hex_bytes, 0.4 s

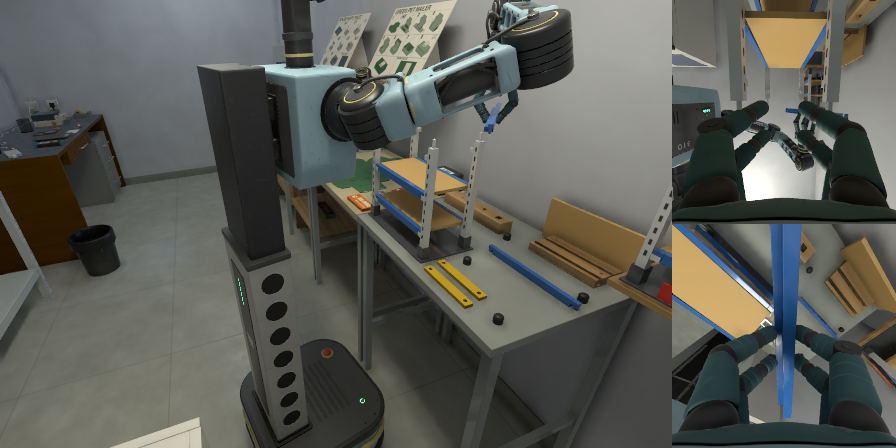R 381 189 897, 1 100 -1, 91 -1 -42, 13, tips 18 -13 129, 19 15 130, -19 15 130, -19 -14 130. L 166 223 1198, 33 35 -88, 94 0 35, 30, tips 18 23 131, 19 -24 131, -19 -23 131, -19 23 131. Base. Camera 1350, -2 47 88, 100 3 0

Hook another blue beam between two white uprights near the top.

95344786E7F981C2A1FFF8008008008007FA7F28007FA7F28008008007FF7FE7F8800800800BAB800800800800800800800800800800800800800800800
